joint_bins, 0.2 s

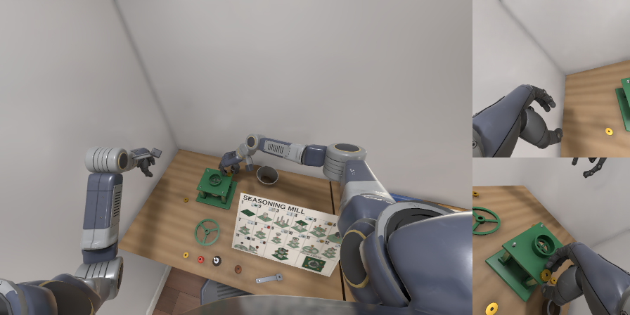R joints 27 65 -101 59 107 -44 -61, 538 -52 152, 0 0 -100, 20 98 0, 31, tips 15 24 124, 23 69 125, 6 70 125, -10 41 60, -22 40 55. L joints 48 31 -48 106 15 -89 16, 514 267 298, 0 1 -100, -99 -12 0, 42, tips 15 -20 124, 23 -77 126, 6 -76 125, -10 -40 66, -21 -39 60. Torso joints 827. Base. Camera 109 -12 821, 61 -10 -79, -17 -99 0

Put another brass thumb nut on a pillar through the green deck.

147 135 116 150 116 145 164 83 128 128 128 128 128 128 128 128 128 128 127 129 129 126 130 129 103 117 119 101 151 138 107 128 127 128 128 125 128 128 127 128 128 128 128 128 128 128 127 128 128 128
